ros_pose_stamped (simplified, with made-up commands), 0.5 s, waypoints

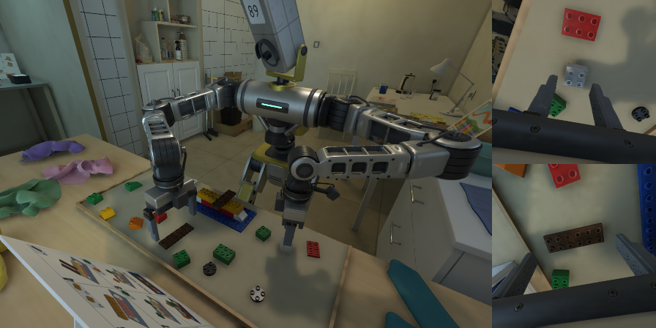R 510 -68 60, 0 0 -100, -99 10 0, 109. L 376 201 61, 0 -1 -100, 95 32 0, 46. Base. Camera 802 303 493, -76 -43 -49, -51 86 5
right_pose: {position: {x: 0.5103, y: -0.0677, z: 0.0602}, orientation: {x: 0.670, y: -0.742, z: 0.001, w: 0.000}}
right_gripper: {position: 0.1093}
left_pose: {position: {x: 0.3762, y: 0.2005, z: 0.0608}, orientation: {x: 0.582, y: 0.813, z: -0.003, w: 0.002}}
left_gripper: {position: 0.0459}
base: {forward: 0.0000, left: 0.0000, turn_left: 0.000}

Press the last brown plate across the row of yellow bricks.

right_pose: {position: {x: 0.5102, y: -0.0680, z: 0.0526}, orientation: {x: 0.670, y: -0.742, z: 0.001, w: 0.000}}
left_pose: {position: {x: 0.3770, y: 0.2023, z: 0.0606}, orientation: {x: 0.582, y: 0.813, z: -0.001, w: 0.001}}
